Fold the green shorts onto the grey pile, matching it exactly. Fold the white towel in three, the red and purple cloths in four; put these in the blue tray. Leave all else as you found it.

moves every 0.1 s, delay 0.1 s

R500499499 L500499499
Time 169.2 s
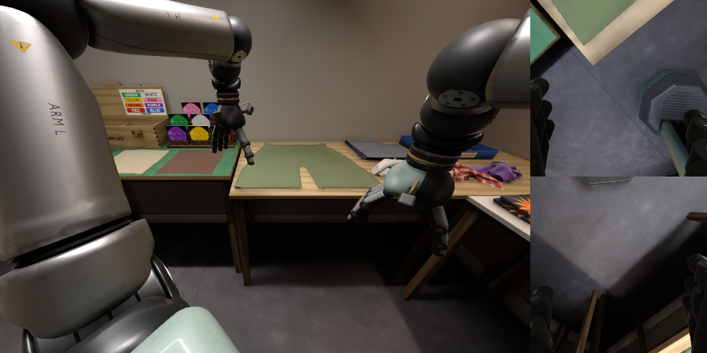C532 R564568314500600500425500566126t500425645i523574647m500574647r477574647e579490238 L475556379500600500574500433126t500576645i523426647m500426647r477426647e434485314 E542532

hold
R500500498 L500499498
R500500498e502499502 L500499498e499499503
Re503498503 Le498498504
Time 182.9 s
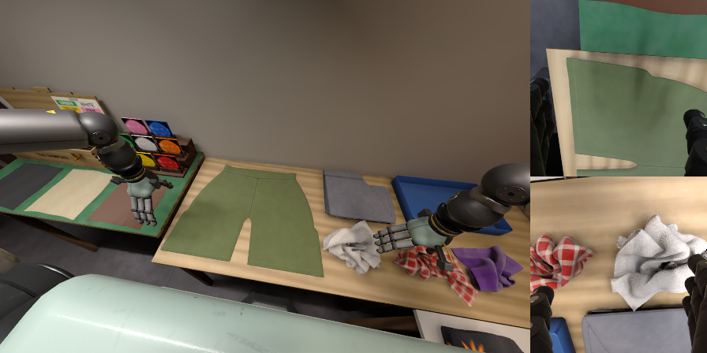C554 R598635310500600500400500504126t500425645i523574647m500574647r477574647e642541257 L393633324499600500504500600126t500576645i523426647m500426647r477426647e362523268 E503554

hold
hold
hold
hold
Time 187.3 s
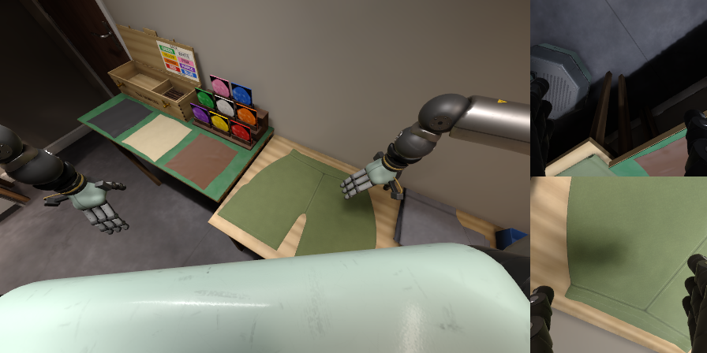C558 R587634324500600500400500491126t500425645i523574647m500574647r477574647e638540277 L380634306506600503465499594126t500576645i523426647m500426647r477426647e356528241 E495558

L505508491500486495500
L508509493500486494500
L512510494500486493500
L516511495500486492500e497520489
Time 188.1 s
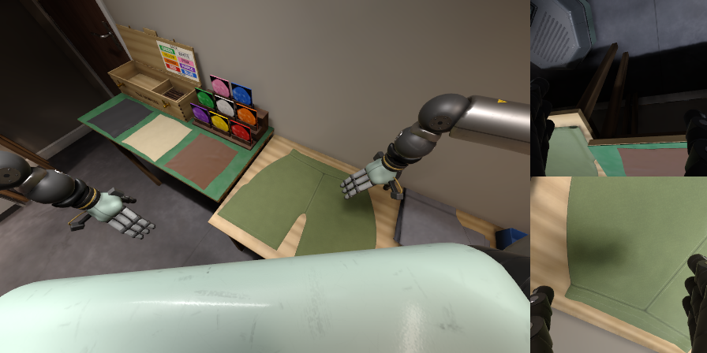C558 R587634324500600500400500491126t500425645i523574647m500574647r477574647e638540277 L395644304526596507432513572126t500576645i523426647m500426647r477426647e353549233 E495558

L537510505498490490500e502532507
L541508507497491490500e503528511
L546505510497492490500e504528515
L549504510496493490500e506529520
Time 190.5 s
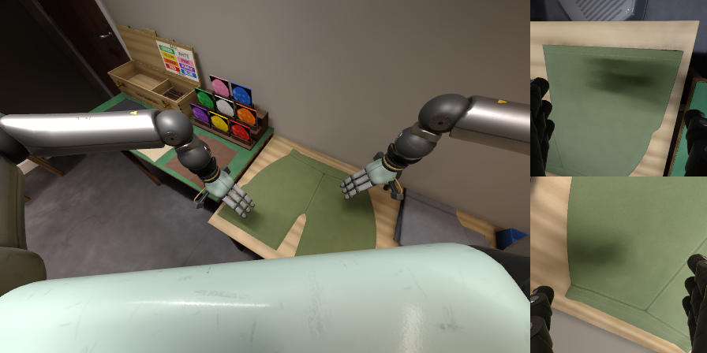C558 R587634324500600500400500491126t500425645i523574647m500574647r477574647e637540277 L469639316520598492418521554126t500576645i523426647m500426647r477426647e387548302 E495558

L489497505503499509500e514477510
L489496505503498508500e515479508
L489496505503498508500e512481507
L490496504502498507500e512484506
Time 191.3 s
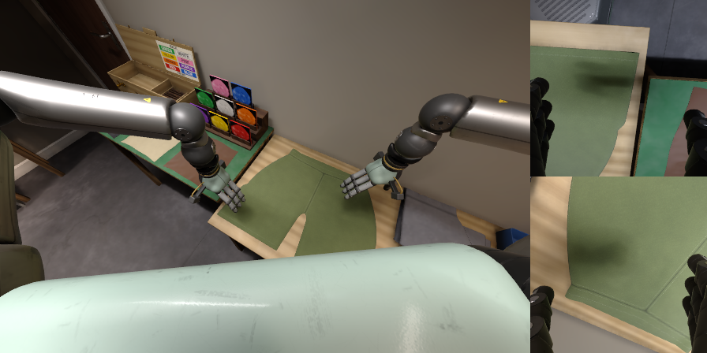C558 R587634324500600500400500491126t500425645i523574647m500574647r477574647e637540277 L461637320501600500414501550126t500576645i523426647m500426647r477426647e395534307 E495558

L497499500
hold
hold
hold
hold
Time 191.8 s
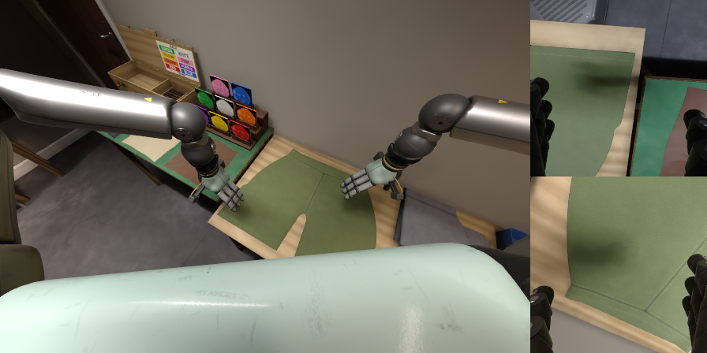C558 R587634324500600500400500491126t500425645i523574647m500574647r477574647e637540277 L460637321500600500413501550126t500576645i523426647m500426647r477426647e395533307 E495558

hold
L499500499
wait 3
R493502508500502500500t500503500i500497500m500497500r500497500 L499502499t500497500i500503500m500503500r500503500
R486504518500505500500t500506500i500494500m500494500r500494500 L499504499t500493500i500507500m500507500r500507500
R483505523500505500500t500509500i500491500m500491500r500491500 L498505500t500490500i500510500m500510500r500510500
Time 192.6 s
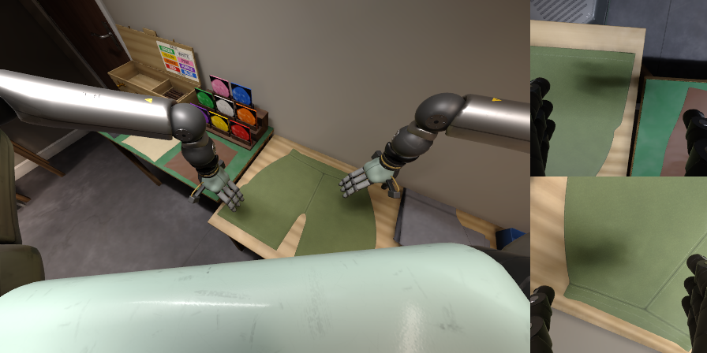C558 R584635328500600500400500494125t500428645i523570647m500570647r477570647e635539282 L460638321500600500413500550126t500573645i523429647m500429647r477429647e395534307 E495558

R483505523500505500500t500510500i500490500m500490500r500490500 L498505500t500489500i500510500m500510500r500510500
R484505521501506500500t500510500i500489500m500489500r500489500 L499505498t500490500i500510500m500510500r500510500
R484505520501506500500t500508500i500489500m500489500r500489500 L500505498t500492500i500510500m500510500r500510500
R484505521501505500500t500506499i500489499m500489499r500489499 L500505498t500494500i500511500m500511500r500511500
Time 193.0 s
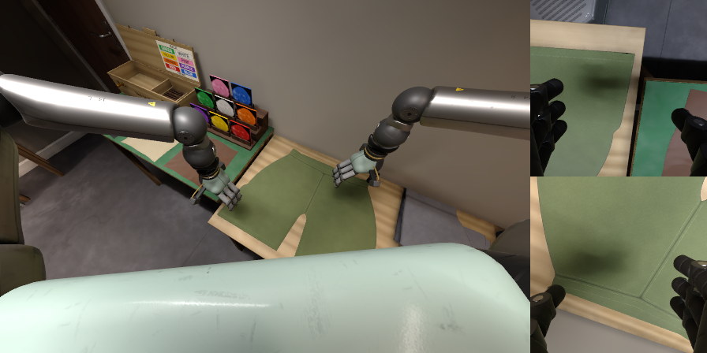C558 R577638338500600500400500503101t500439646i523557647m500557647r477557647e628537293 L460640320500600500413500550101t500561646i523442647m500442647r477442647e395536307 E495558

R485505522500505500500t500506499i500489499m500489499r500489499e480496525 L500505499t500494500i500511500m500511500r500511500
R484505522500506500500t500506500i500489500m500489500r500489500 L499504499t500494500i500511500m500511500r500511500
R484505522501505500500t500508499i500489500m500489500r500489500 L499504499t500493499i500511500m500511500r500511500
R484505521501505500500t500509499i500489500m500489500r500489500 L499505499t500492499i500511500m500511500r500511500
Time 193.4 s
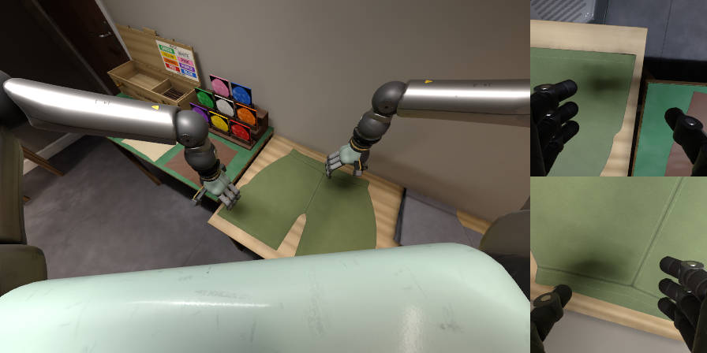C558 R571641347500600500401500510082t500445645i523544647m500544647r477544647e620536303 L460642320500600500413501550082t500555646i523455647m500455647r477455647e396537307 E495558

R485505520500505500500t500510500i500488500m500488500r500488500 L500505499500501501500t500491500i500512500m500512500r500512500
R484504521500506500500t500510500i500488500m500488500r500488500 L500504499t500490500i500512500m500512500r500512500
R484505522501506500500t500510500i500494500m500494500r500494500 L499504499t500490500i500510500m500510500r500510500
R484505522501505500500t500510500i500495500m500495500r500495500 L499505499t500490500i500505500m500505500r500505500
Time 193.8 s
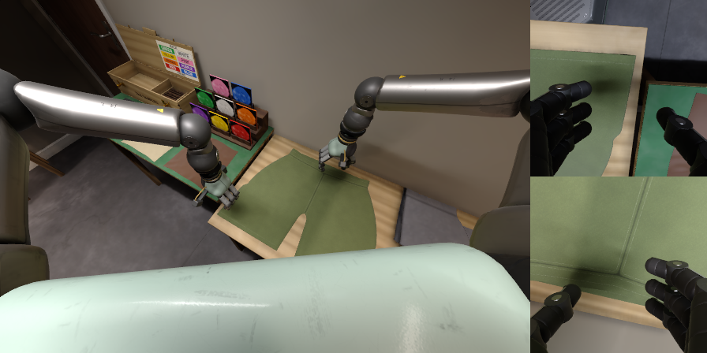C558 R564643357500600500402500519058t500456645i523532646m500532646r477532646e611538311 L460645320499600500414500551059t500545645i523468647m500468647r477468647e397539308 E495558

R484505521500505500500t500510500i500496500m500496500r500496500e476503518 L499505498t500490500i500504500m500504500r500504500
R484504521500505500500t500511500e476503517 L500505499t500489500
R485505521501505500500t500503500i500498500m500498500r500498500e475504516 L500505499t500498499
R485505521501506500500t500511498i500493499m500493499r500493499e475506515 L500505499t500490498i500506499m500506499r500506499
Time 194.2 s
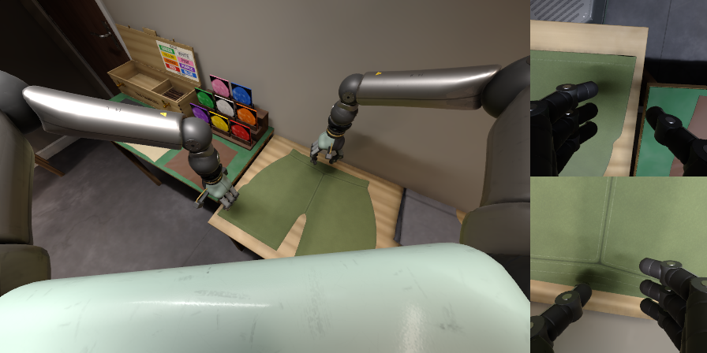C558 R557646367500600500404500527045t500466645i523528646m500528646r477528646e601539318 L460648320499600500414500551045t500535645i523472647m500472647r477472647e397540308 E495558

R485505521501506500500t500502500i500499500m500499500r500499500 L500505498t500498500i500500499m500500499r500500499
R484505522501505500500 L500504499i500500499m500500499r500500499
R484505522500505500500t500501501i500503501m500503501r500503501 L499504499t500498500i500497500m500497500r500497500
R485505521500506500500i500502500m500502500r500502500 L499504499t500498500
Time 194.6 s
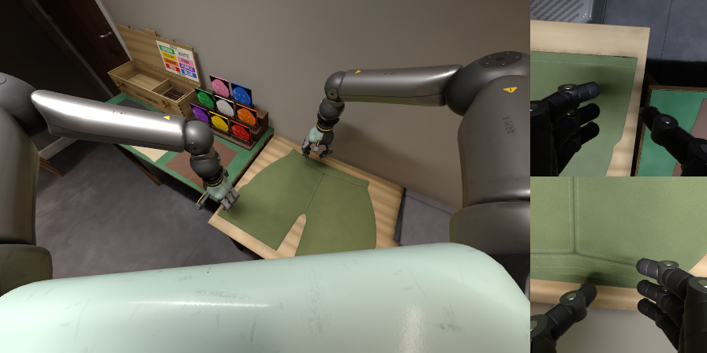C558 R550649377500600500406500535041t500469645i523527647m500527647r477527647e590543324 L460650320499600500414500551041t500532645i523473646m500473646r477473646e398542309 E495558

R485505521501506500500 L500505499
R484505521501505499500t500501500 L500505499
R484504522501505500500 L500505499
R485505522501505500500 L500505499
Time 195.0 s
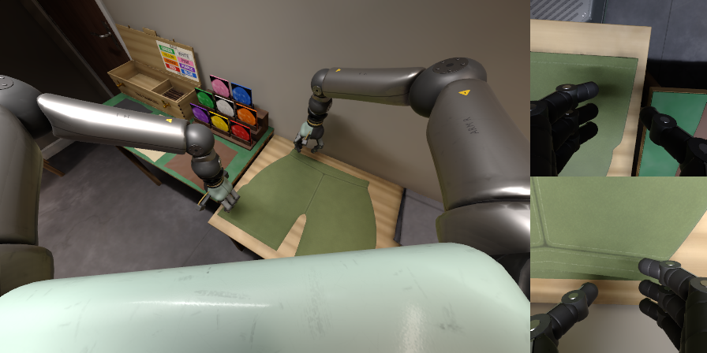C558 R544652387500600500409500542040t500470645i523528646m500528646r477528646e578547328 L460652320499600500414500551041t500530645i523472646m500472646r477472646e398544309 E495558

R485505521500505500500 L500504499
R484505521500505500500 L500504499501500500500
R485504520501505500500 L500504499
R491501511 L500503498
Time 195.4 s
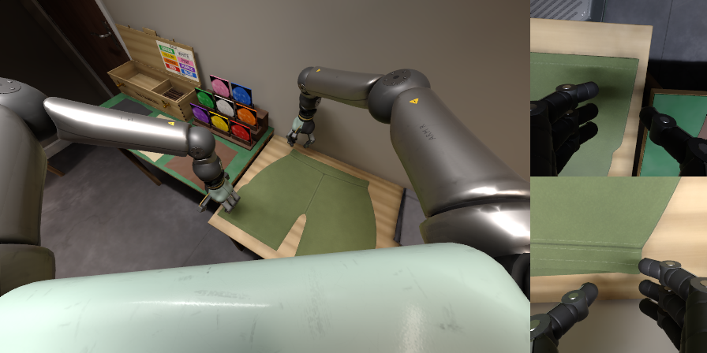C558 R537655396500600500413500549040t500470645i523528646m500528646r477528646e560554330 L460655320499600500414499551041t500530645i523472646m500472646r477472646e399545309 E495558

hold
hold
R502499498
R501499498500501500500
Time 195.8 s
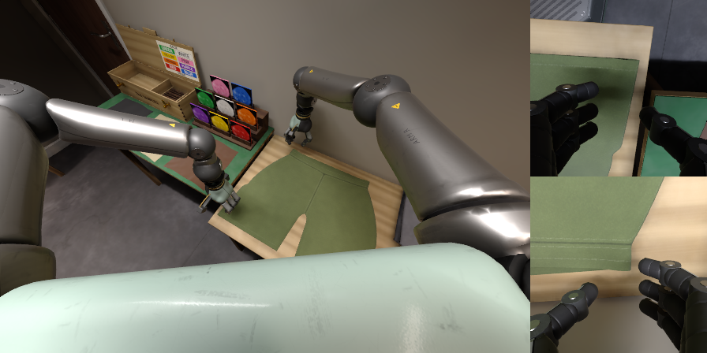C558 R536654397500600500413500550040t500470645i523528646m500528646r477528646e557555330 L460655320499600500414499551041t500530645i523472646m500472646r477472646e398546309 E495558

hold
hold
L500499499
hold
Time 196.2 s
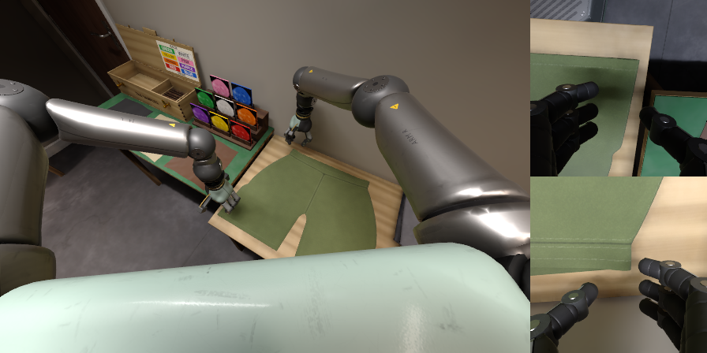C558 R537655397500600500414500551040t500470645i523528646m500528646r477528646e557555330 L460655320500600500414499551041t500530645i523472646m500472646r477472646e399546309 E495558

R501499497
L501498499
R501499497
hold
hold
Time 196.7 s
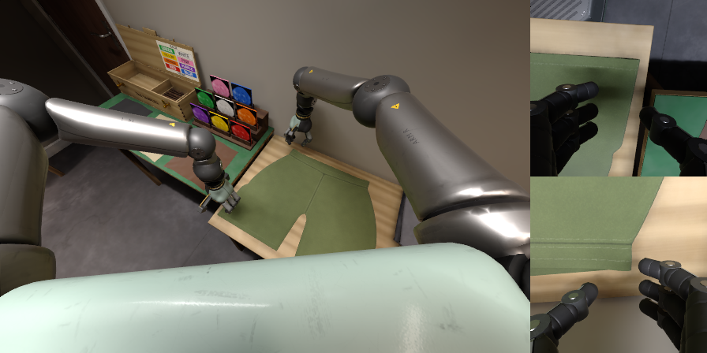C558 R537655397500600500414500551040t500470645i523528646m500528646r477528646e558555330 L460655320500600500414499551041t500530645i523472646m500472646r477472646e399545309 E495558

hold
R501507494 L501508497
R502515491 L502516495e506509503
R502519490 L503519495
R502519491 L504518495500499500500
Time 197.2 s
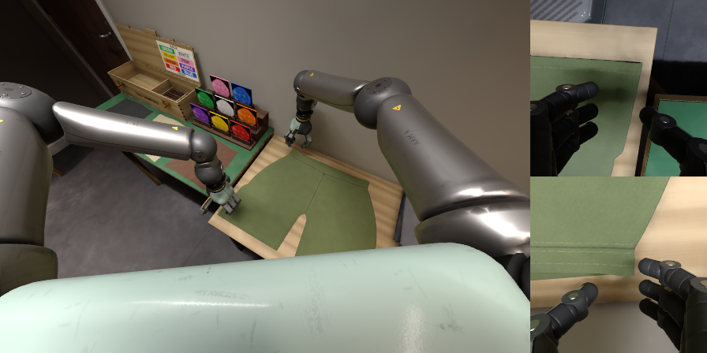C558 R537659395500600500414500551040t500470645i523528646m500528646r477528646e560557330 L461659319499600500414499551041t500530645i523472646m500472646r477472646e400548310 E495558

R501519490 L503519494
R501517491 L502517495
R501510493 L501510496
R501502497
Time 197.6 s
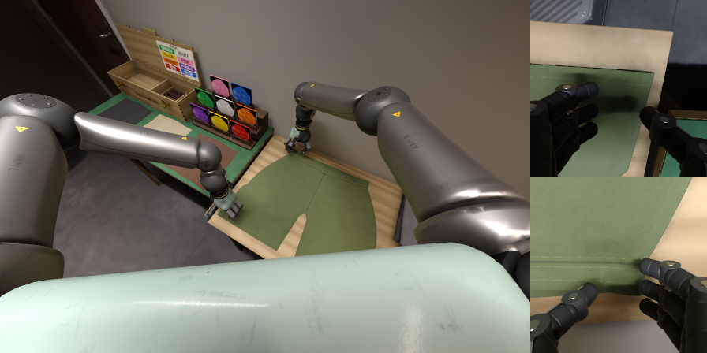C558 R537667392500600500414500551040t500470645i523528646m500528646r477528646e562561329 L462667317499600500413499550041t500530645i523472646m500472646r477472646e402554311 E495558

hold
R500499498
hold
hold
hold
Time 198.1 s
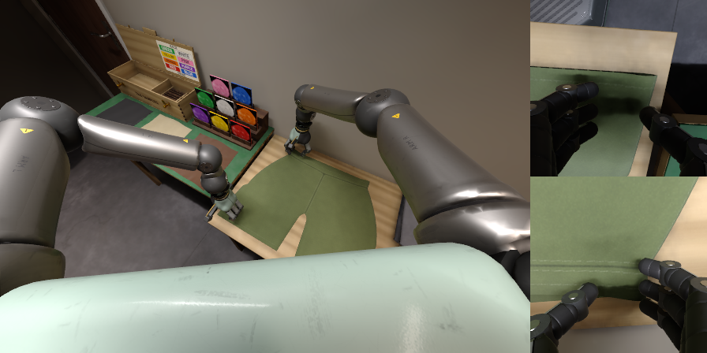C558 R537667392500600500414500551040t500470645i523528646m500528646r477528646e561561329 L462667317499600500413500550041t500530645i523472646m500472646r477472646e402554311 E495558

R500499498
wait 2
L500500499
R500500498 L500501499
R500502498 L500502499
R501503498 L500502499
R501502498 L500502499
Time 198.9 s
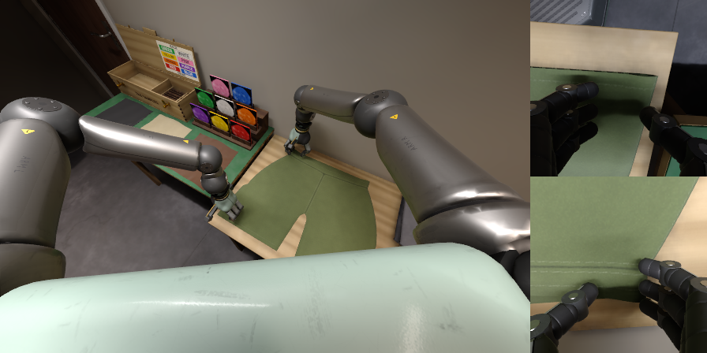C558 R537668392500600500414500551040t500470645i523528646m500528646r477528646e561562329 L462668317500600500413500550041t500530645i523472646m500472646r477472646e402554311 E495558

R500502498 L500502499
R500502498 L500502499
R500502498 L500502499
R500501499 L500502500
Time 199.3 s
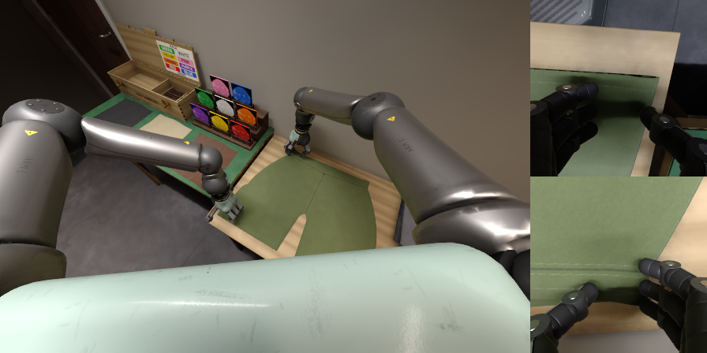C558 R537670392500600500414500551040t500470645i523528646m500528646r477528646e560563329 L462669317499600500413500550041t500530645i523472646m500472646r477472646e402555311 E495558

R500501498 L500502500
R500502498 L500501499
R500502498 L500501498
R500502498 L501502499
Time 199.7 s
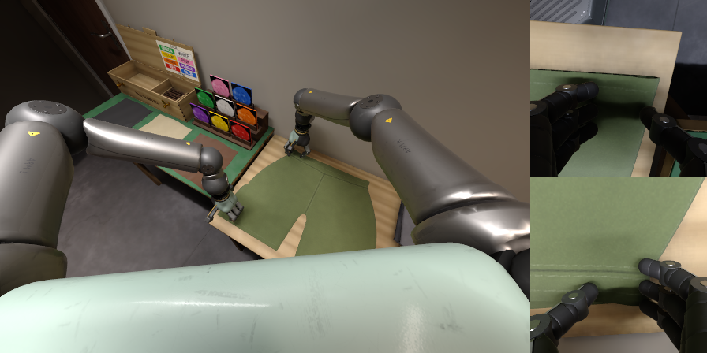C558 R537671392500600500414500551040t500470645i523528646m500528646r477528646e559564329 L462670317499600500413500550041t500530645i523472646m500472646r477472646e402556311 E495558

R501502498 L500502499
R501502498 L500502499
R500502498 L500502499500500499500
R500502497 L500502499
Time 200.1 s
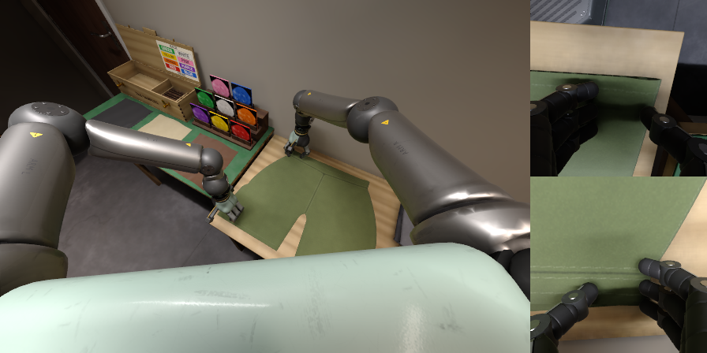C558 R537672393500600500414500551040t500470645i523528646m500528646r477528646e558566328 L462671317500600500413500550041t500530645i523472646m500472646r477472646e402557310 E495558

R501502497 L500502499
hold
R500501498
L500500500
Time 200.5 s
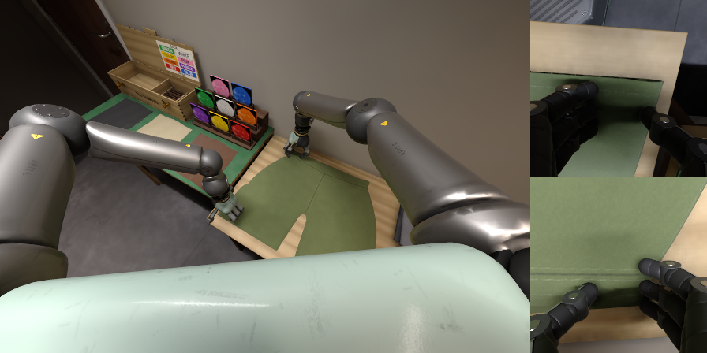C558 R537673393500600500414500551040t500470645i523528646m500528646r477528646e557566328 L462672317500600500413500550041t500530645i523472646m500472646r477472646e402557311 E495558

Rm500500501
Ri500500501r500500501
R501501497
L501500499
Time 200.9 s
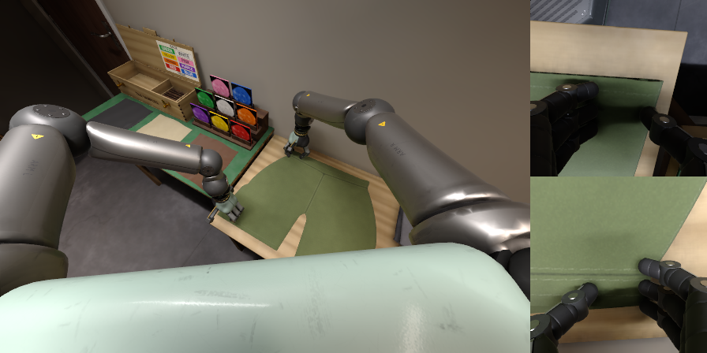C558 R537673393500600500414500551040t500470645i523528647m500527647r477528647e557566328 L462672317500600500413500550041t500530645i523472646m500472646r477472646e402557311 E495558

Ri500501500m500501500 L501502499
L500502499
Rr500501500 L500502500
L500502500
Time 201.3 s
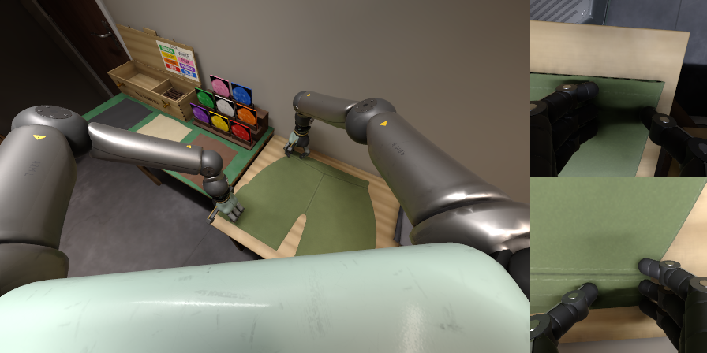C558 R537673393500600500414500551040t500470645i523528647m500528647r477528647e558566329 L462673317500600500413500550041t500530645i523472646m500472646r477472646e402558311 E495558

L500502499
R500502498 Li500500501r500500501
Lm500500501
Lt500499500
hold
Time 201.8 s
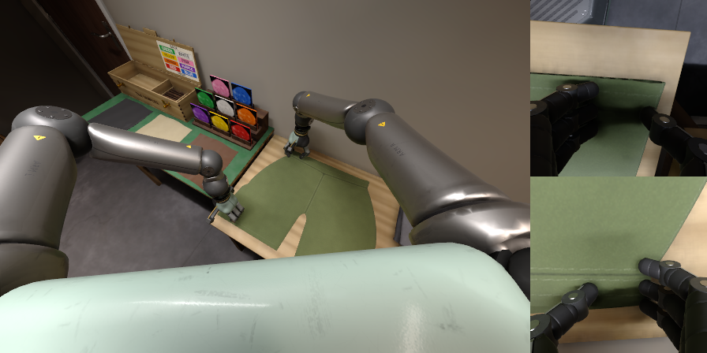C558 R537673393500600500414500551040t500470645i523528646m500528646r477528647e557566329 L462673318501600500414501550040t500530645i523473647m500472647r477473647e402558311 E495558

Rr500501500
hold
R501502497t500502500i500499500m500499500r500498500 Lt500498500i500502500m500502500r500502500
R502502497t500505500i500495500m500495500r500495500 L501502499t500495500i500505500m500505500r500505500
R503502496 L502502498
R503502496t500505500m500495500r500495500 L502502498t500495500i500505500m500505500r500505500
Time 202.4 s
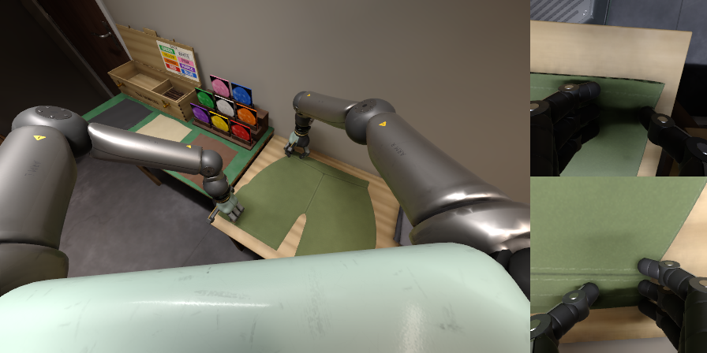C558 R538673393500600500414500551035t500472645i523525646m500525646r477525647e558566329 L463673317501600500414501550034t500527645i523476646m500475647r477475647e402558311 E495558

R503502496t500505500i500495500m500495500r500495500 L502502498t500495500i500505500m500505500r500505500
R504502496t500505500i500495500m500495500r500495500 L502502498t500495500i500505500m500505500r500505500
R504502496t500505500i500495500r500495500 L502502498t500495500i500504500m500505500r500505500
R504502496t500505500i500495500m500495500r500495500 L502502498t500495500i500504500m500505500r500505500
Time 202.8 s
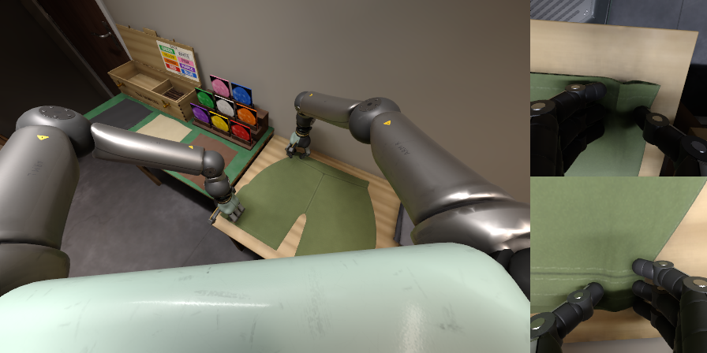C558 R539673392500600500414500551025t500477645i523521647m500520646r477520647e560566329 L464673317501600500414501550024t500522645i523481646m500481646r477480646e403559311 E495558

R504502496t500505500i500495500m500495500r500495500 L502502497t500495500i500504500m500505500r500505500
R504502496t500505500i500495500r500495500 L502502497t500495500i500504500m500505500r500505500
R504502496t500505500i500495500m500495500r500495500 L502502497t500495500i500504500m500505500r500505500
R504502496t500505500i500495500m500495500r500495500 L502502497t500495500i500504501m500505500r500505500
